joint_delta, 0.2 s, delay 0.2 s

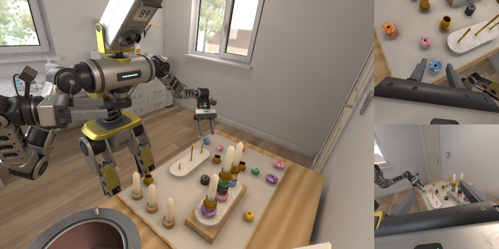R joints 8 34 43 130 -62 87 -34, 326 -250 1162, 43 90 -7, 90 -42 13, 110. L joints -20 48 12 135 -121 69 -10, 365 258 890, 52 -38 -77, -59 -81 0, 49. Torso joints 410. Base. Camera 777 -475 1372, -53 71 -47, 78 63 7

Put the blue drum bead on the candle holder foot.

L499476452459463459469500 B500500500
